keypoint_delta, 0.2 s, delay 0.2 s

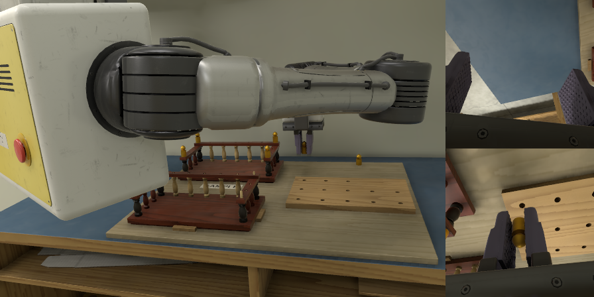R 181 277 959, 1 100 0, 95 -1 -30, 14. L -300 86 1155, 0 100 0, 68 0 -74, 94. Base. Camera 379, -2 26 96, 100 8 0

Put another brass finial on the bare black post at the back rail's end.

R425472433510499495484499503 L500500500500501500500500500 B500500500
